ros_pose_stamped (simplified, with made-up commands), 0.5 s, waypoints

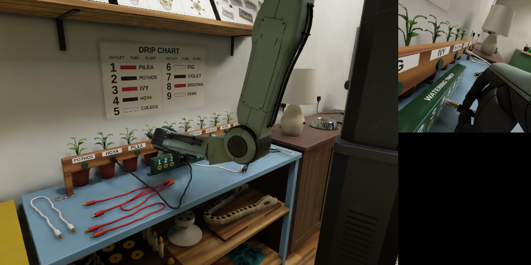R 547 -226 828, 29 -33 -90, -20 -94 28, 0, tips 22 42 127, 25 68 130, 8 54 75, -14 52 67. Base. Camera -109 573 1263, 56 -78 -28, -81 -59 1
pose: {position: {x: 0.5470, y: -0.2256, z: 0.8279}, orientation: {x: 0.971, y: -0.077, z: 0.161, w: 0.158}}
gripper: {position: 0.0000}
thumb: {thumb_x: 0.0221, thumb_y: 0.0425, thumb_z: 0.1275}
index: {index_x: 0.0246, index_y: 0.0675, index_z: 0.1302}
middle: {middle_x: 0.0083, middle_y: 0.0540, middle_z: 0.0751}
ring: {ring_x: -0.0137, ring_y: 0.0515, ring_z: 0.0667}
base: {forward: 0.0000, left: 0.0000, turn_left: 0.000}

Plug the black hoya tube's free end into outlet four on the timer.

pose: {position: {x: 0.5541, y: -0.2271, z: 0.8017}, orientation: {x: 0.971, y: -0.078, z: 0.166, w: 0.156}}
thumb: {thumb_x: 0.0261, thumb_y: 0.0585, thumb_z: 0.1205}
index: {index_x: 0.0276, index_y: 0.0515, index_z: 0.1212}
middle: {middle_x: 0.0083, middle_y: 0.0533, middle_z: 0.0757}
ring: {ring_x: -0.0136, ring_y: 0.0509, ring_z: 0.0667}
base: {forward: 0.0002, left: 0.0000, turn_left: 0.001}
